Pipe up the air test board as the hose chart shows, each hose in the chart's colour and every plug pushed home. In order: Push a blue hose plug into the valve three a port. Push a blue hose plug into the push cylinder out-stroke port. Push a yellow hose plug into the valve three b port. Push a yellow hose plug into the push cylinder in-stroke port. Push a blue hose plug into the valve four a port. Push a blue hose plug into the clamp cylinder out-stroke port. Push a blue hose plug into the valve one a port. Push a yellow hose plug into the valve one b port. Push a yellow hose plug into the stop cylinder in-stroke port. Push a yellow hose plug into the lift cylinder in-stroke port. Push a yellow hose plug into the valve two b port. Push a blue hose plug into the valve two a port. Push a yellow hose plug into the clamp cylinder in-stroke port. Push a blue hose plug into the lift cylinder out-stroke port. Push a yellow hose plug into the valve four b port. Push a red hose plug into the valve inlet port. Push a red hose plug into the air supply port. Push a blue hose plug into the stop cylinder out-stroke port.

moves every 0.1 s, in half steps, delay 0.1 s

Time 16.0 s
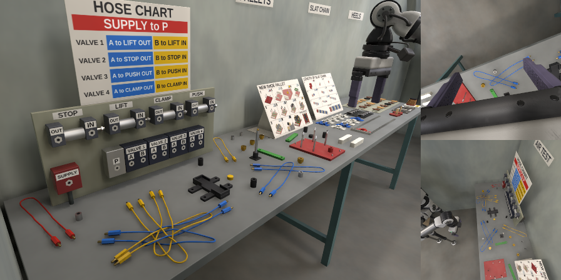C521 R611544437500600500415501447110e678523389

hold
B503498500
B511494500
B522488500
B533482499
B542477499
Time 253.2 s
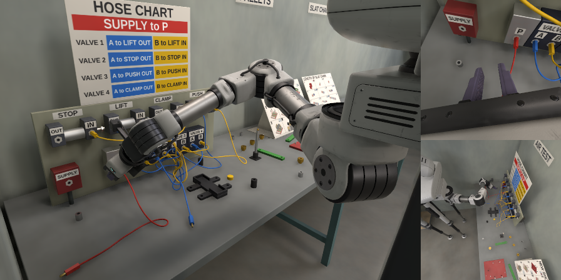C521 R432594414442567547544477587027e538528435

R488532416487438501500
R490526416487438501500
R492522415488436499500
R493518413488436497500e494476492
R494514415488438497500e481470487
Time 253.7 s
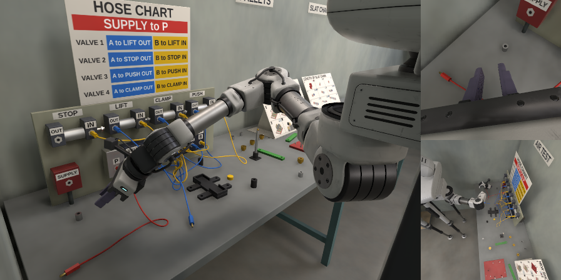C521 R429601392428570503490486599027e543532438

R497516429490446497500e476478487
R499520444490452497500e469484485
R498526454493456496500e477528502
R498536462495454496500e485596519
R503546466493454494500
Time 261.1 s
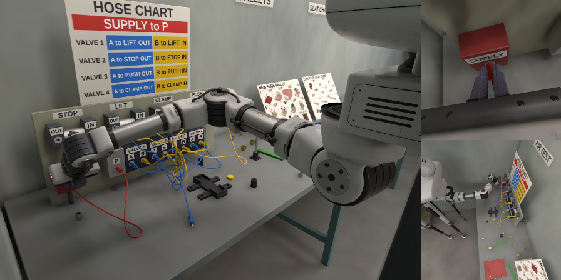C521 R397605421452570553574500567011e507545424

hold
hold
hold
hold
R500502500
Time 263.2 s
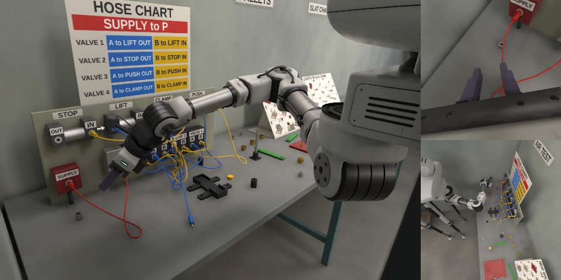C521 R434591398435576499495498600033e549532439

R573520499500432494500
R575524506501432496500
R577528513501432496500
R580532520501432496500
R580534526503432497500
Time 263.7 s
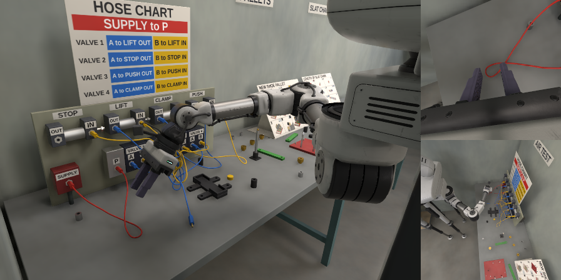C521 R454598399451580464439498579033e569544442

R582538533503432497500
R585542540504432495500
R585544544505432495500
R582542543505434497500
R576538541505440497500
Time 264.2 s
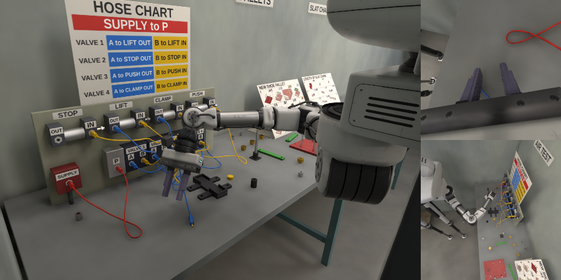C521 R476608408481583447405498531033e577558441

R558530532503454497500
R536520520503470497500
R516510509
hold
R501500502500498500500
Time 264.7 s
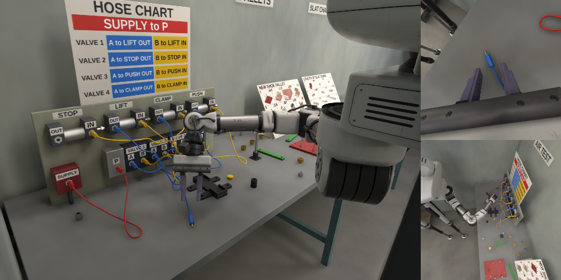C521 R487613413499584446400500502033e578561441

hold
R500500500
R501502498
R502510494502502499500
R501518488506504500500
R500524484508506500500
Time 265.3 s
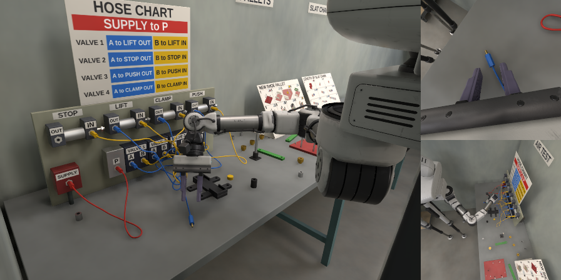C521 R487614413499584446400500502033e578561441

R501526482510506501500
R501530480509506498500
R501532480506504500500
R501532482
R500528485
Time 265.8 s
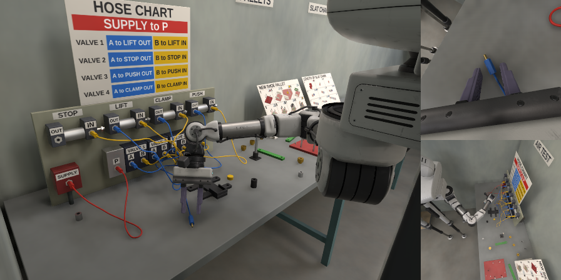C521 R487622408497588453400500506033e579563441

R500518492
hold
hold
R500498500500500500467
hold
hold
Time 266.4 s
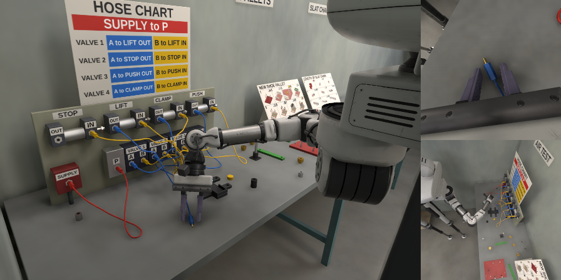C521 R487625406497588453400500506033e579564441

hold
hold
hold
hold
hold
R499484502
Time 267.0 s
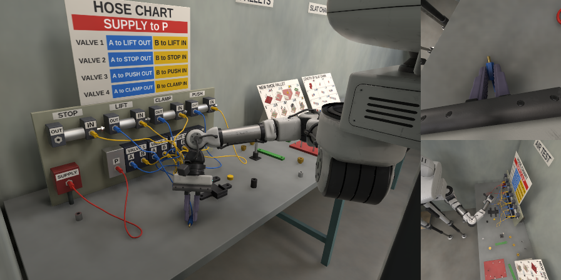C521 R487625406497588453400500506012e579564441

R497464503500502500500
R484442500501516498500
R465430493501530498500
R445428483498546499500
R432434477498556501500
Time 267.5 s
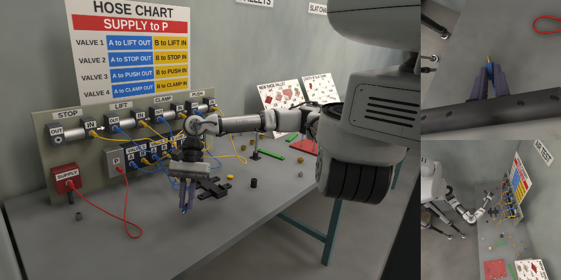C521 R480611405488588455404501526012e577556442

R427440480499562502500
R425444486499566502500
R424446490499568502500
R423446494499566502500
R424448496499566502500
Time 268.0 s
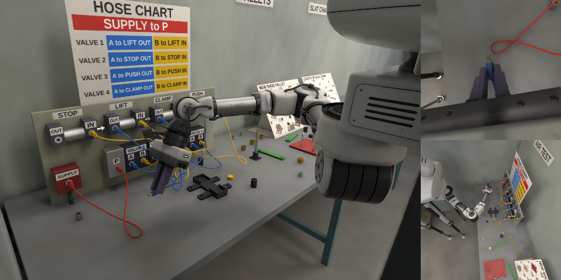C521 R463597401466588467430500571012e572545442

R426450499500568500500
R427452501500568500500
R428452499499566502500e437436479
R430454498499566502500e429476487
R430456498499568502500e420494489
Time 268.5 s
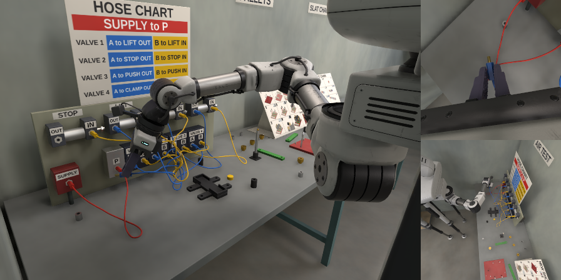C521 R443584401452588492483500598012e557525438

R430456498500568500500e410492482
R437460495502562501500e409494477
R460474495502540501500e440500484
hold
R499498502500504500500
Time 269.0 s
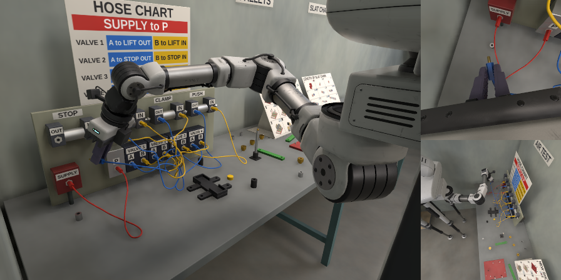C521 R429575400453587515530500595012e536524434

hold
hold
hold
hold
R502502501
hold
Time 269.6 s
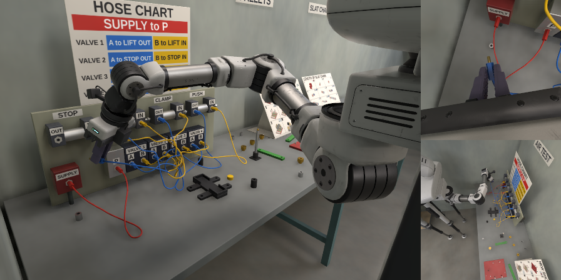C521 R429575401453587516531500595012e536524434

R500502500
hold
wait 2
R489496501500508500500
R476492504500516500500
R454486508500530500500e443510482
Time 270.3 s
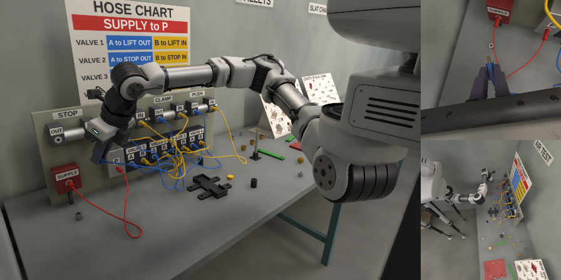C521 R428575401454587516533500594012e535524433

R439482510502544501500e419512470
R435478503502554501500
R442474501502556501500e413494447
R446482514501540502500e431516463
R449500534499522502500e454528479
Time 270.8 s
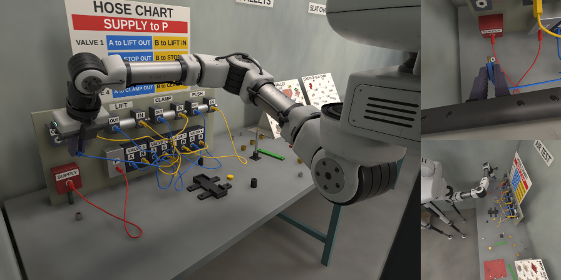C521 R414570402464587533566499575012e516524424

R458508538
R472506528
R486500513
hold
R499500502
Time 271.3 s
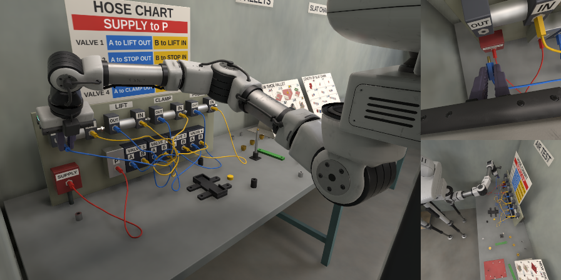C521 R406571409467587536573500568012e509528421

hold
hold
R495500505
R488498513
R477498523
R471498530
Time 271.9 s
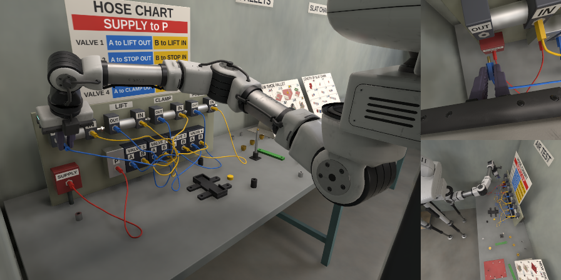C521 R404571411466587536573500568012e508529421

R474498526
R483498518
R489498511
R489498509
R489500509
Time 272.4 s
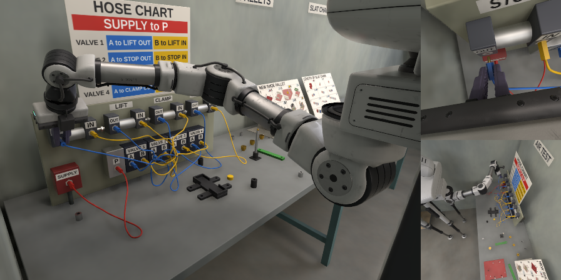C521 R399570417467587536573500568012e505530418

R491500510
R489500511504500501500
R486502515505500504500
R483504518505500505500
R482504520
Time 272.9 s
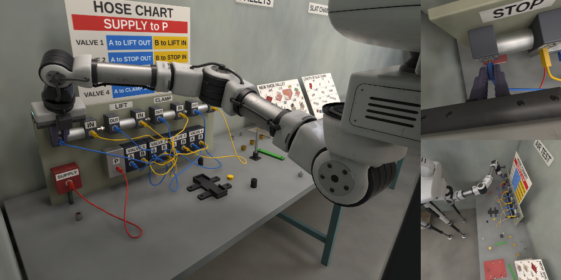C521 R397570419467587537573499568012e504530417

R482504520505500505500
R488502513503500505500
R494500507499500502500
R500498500496500499500
R501496498
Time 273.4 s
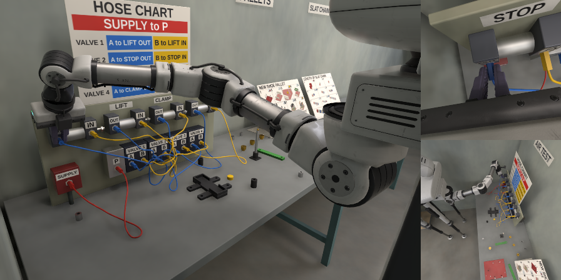C521 R396571420466587537573499568012e503531417

hold
R501496498500500500500
hold
R501498498500500500515
hold
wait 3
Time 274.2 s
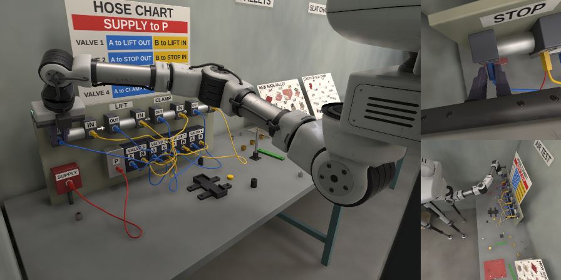C521 R396570420467587536573500568022e503530417

hold
R502498501
R505486495
R511470489
R523446477
R534424466
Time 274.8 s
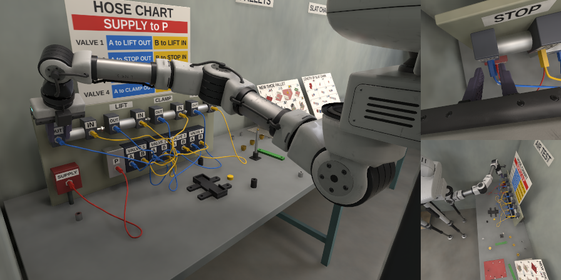C521 R397567418467587536573500568027e504529417

R547408450
R553404442
R554406440e514470495
R550416445e508480494
R538440460e506480493
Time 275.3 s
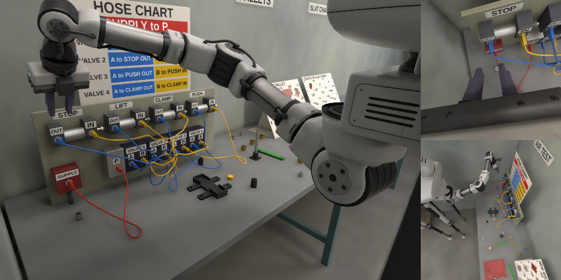C521 R409544405466587536573500568027e509517416

R523460475
R511480489
hold
hold
hold
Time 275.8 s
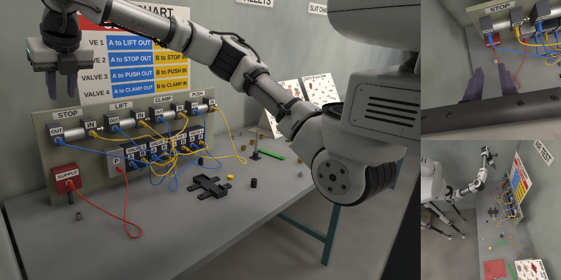C521 R415534399467587536573500568027e511514415

hold
hold
hold
hold
hold
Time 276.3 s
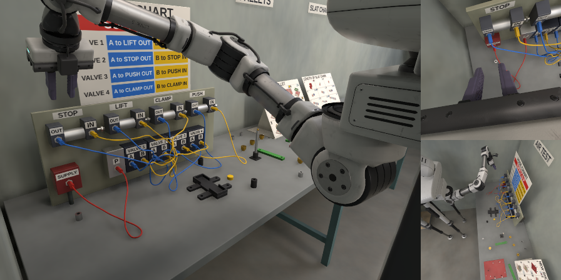C521 R415535399467587536573500568027e511514415

hold
hold
hold
hold
hold
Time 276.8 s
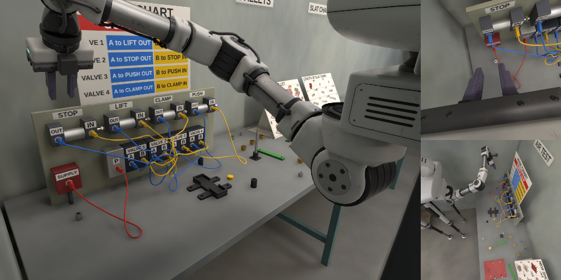C521 R415535399467587536573500568027e511514415

done
